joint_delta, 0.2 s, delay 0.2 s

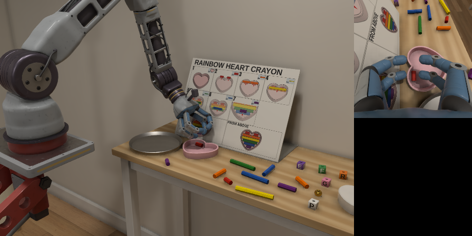R joints 8 48 116 101 -47 68, 739 -251 56, -6 -72 -69, -100 7 1, 22, tips 18 -19 131, 18 20 131, -18 19 130, -18 -22 131. Torso joints 426. Base. Camera -235 -923 535, 73 59 -33, 62 -78 -3

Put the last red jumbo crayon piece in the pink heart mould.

R560471532475502506499t500500500i500500500m500500500r500503499 B500500500
